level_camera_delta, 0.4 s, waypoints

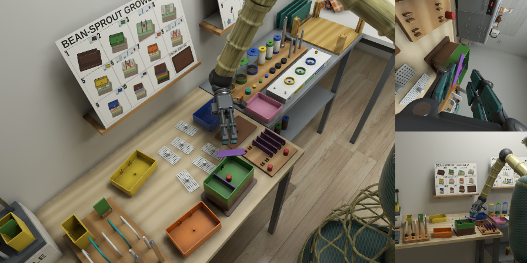R 38 839 656, 7 34 -94, 2 -94 -34, 36. Base. Camera 1767, -6 77 63, 100 8 0

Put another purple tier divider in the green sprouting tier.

R500501498500500500500 B500500500
